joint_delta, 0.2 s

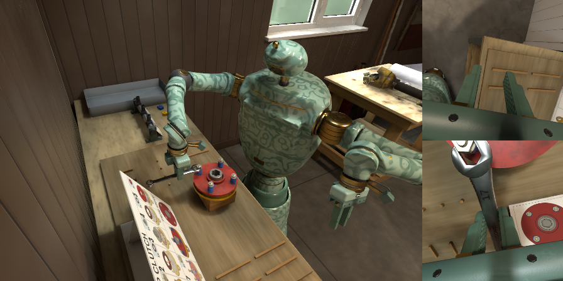R joints 119 17 -112 75 141 -98 102, 571 -104 159, -2 -4 -100, 33 94 -4, 18. L joints 97 89 -66 132 126 -121 -27, 400 412 220, 30 15 -94, 91 -35 24, 32. Torso joints 266. Base. Camera 988 414 832, -60 -52 -61, -69 72 5

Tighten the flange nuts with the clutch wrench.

R501501499504501502506489 L500501500500499501499500 B500500500
